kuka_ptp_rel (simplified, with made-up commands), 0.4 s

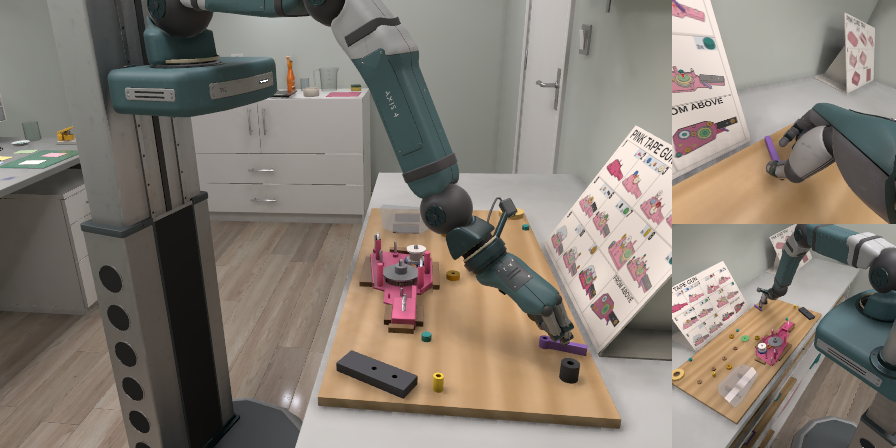R joints 10 83 72 -21 44, 743 -83 49, 35 37 -86, 72 -69 0, 16, tips 15 25 125, 15 68 125, 6 43 74. Torso joints 836. Base. Camera 771 -843 493, -41 84 -36, 90 43 -3

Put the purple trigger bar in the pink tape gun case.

PTP_REL {A1 -0.08, A2 2.88, A3 -3.25, A4 0.40, A5 0.07}
GRIP(15.3)
